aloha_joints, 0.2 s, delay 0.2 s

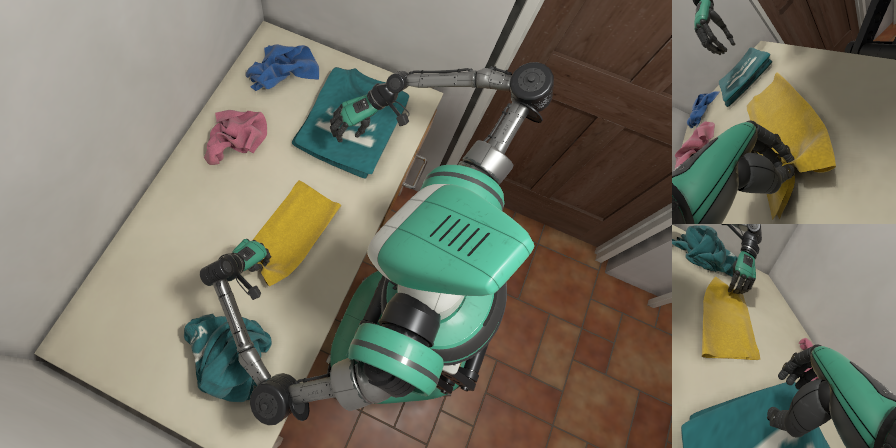R joints 43 116 -49 122 146 -35 -59, 406 -350 951, 12 13 -98, 72 68 17, 40, tips 15 19 124, 21 74 125, 4 75 125, -13 75 121, -28 77 109. L joints 60 37 -52 92 91 -82 -60, 483 85 841, 0 0 -100, 20 98 0, 0, tips 17 -44 124, 24 -59 125, 4 -53 125, -13 -50 122, -27 -52 109. Torso joints 217. Base. Camera 142 349 2187, 14 -33 -93, -90 -43 2
[1.043, 0.648, -0.912, 1.603, 1.591, -1.430, -1.041, 0.00, 0.017, -0.044, 0.124, 0.024, -0.059, 0.125, 0.004, -0.053, 0.125, -0.013, -0.050, 0.122, -0.027, -0.052, 0.109, 0.753, 2.030, -0.848, 2.132, 2.545, -0.607, -1.035, 0.42, 0.015, 0.019, 0.124, 0.021, 0.074, 0.125, 0.004, 0.075, 0.125, -0.013, 0.075, 0.121, -0.028, 0.077, 0.109, 0.217, 0.000, 0.000, 0.000]

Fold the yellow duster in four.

[1.108, 0.615, -0.895, 1.640, 1.604, -1.484, -0.941, 0.00, 0.021, -0.079, 0.103, 0.020, -0.039, 0.116, 0.005, -0.042, 0.120, -0.013, -0.050, 0.122, -0.028, -0.051, 0.110, 0.753, 2.029, -0.849, 2.132, 2.545, -0.607, -1.036, 0.42, 0.015, 0.019, 0.124, 0.021, 0.074, 0.125, 0.004, 0.075, 0.125, -0.013, 0.075, 0.121, -0.027, 0.077, 0.109, 0.217, 0.000, 0.000, 0.000]
